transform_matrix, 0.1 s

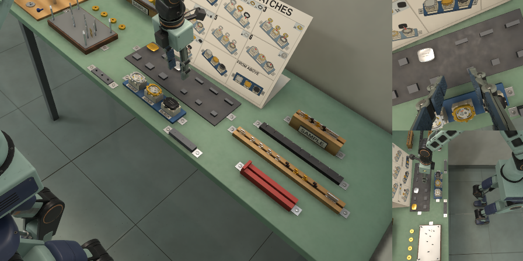R 597 -16 911, 20 -1 -98, -6 -100 0, 46. Base. Camera -3 -536 1616, 51 36 -78, 67 -73 11
matrix: 0.977 -0.057 0.204 0.597 -0.057 -0.998 -0.007 -0.016 0.205 -0.005 -0.979 0.911; gripper: 0.046
base: 0.000 0.000 0.000

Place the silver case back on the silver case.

matrix: 0.975 -0.073 0.210 0.631 -0.072 -0.997 -0.010 0.011 0.210 -0.005 -0.978 0.905
